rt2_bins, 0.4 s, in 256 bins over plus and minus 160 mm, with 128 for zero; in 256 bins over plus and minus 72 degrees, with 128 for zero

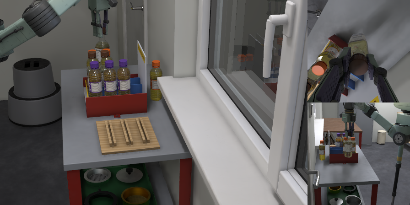R 652 -63 245, 0 1 -100, 92 40 0, 27. Base. Camera 61 -1822 816, 38 82 -43, 91 -42 0

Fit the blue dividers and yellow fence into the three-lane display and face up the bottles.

0 160 79 142 128 128 47 215 128 128 128
